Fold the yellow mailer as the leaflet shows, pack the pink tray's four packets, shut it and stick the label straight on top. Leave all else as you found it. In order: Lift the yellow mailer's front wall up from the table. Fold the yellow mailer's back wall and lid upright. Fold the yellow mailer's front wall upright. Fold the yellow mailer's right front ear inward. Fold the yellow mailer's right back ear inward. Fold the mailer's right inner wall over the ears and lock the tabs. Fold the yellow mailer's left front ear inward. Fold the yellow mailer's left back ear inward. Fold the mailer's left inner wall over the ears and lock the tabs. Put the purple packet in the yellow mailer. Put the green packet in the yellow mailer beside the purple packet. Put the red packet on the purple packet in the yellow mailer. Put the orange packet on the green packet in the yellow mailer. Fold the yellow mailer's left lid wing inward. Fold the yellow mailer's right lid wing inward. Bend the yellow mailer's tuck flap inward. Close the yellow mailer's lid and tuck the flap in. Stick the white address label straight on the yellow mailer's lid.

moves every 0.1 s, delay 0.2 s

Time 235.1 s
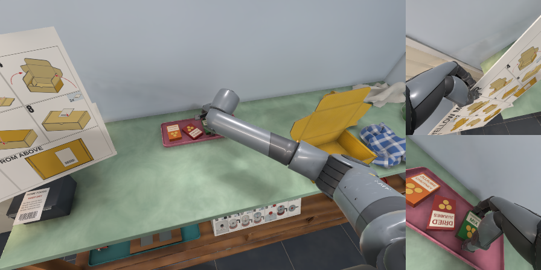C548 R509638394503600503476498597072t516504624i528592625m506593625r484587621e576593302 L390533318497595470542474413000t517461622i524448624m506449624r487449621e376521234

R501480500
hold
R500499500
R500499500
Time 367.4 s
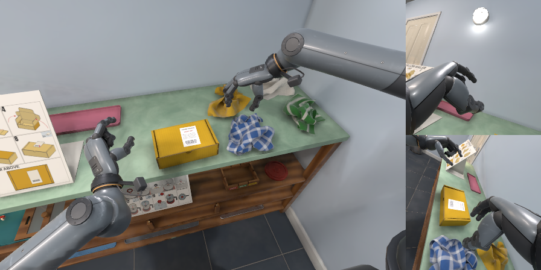C548 R531594371492600503405491531057t517510623i527584625m506584625r484583621e609544292 L444595342516526595567568470033t517487624i527420625m506456575r487460566e388602225

L501499499
R501500500
hold
hold
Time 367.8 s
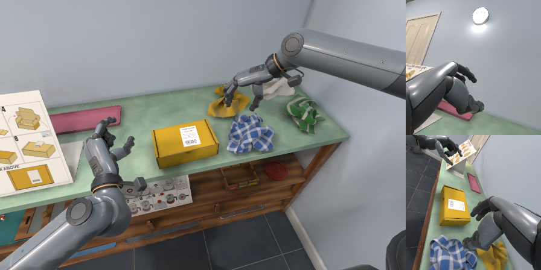C548 R531594371492600503405491531057t517510623i527584625m506584625r484583621e609544292 L444595341516526595567568470033t517487624i527420625m506456575r487460566e388602225

hold
hold
hold
hold
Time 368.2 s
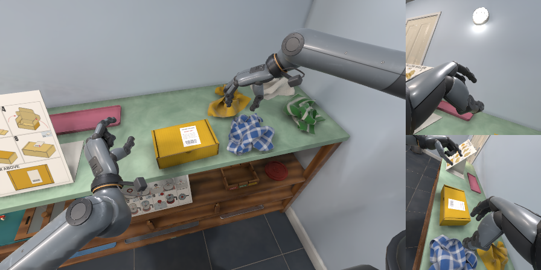C548 R531594371492600503405491531057t517510623i527584625m506584625r484583621e609544292 L444595341516526595567568470033t517487624i527420625m506456575r487460566e388602225

hold
hold
hold
hold
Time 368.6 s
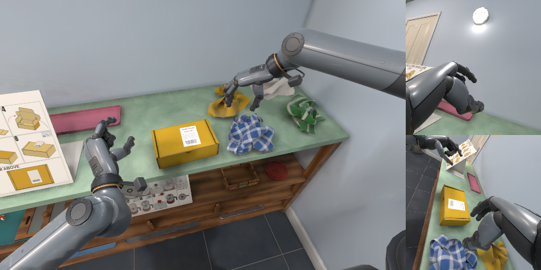C548 R531594371492600503405491531057t517510623i527584625m506584625r484583621e609544292 L444595341516526595567568470033t517487624i527420625m506456575r487460566e388602225

done
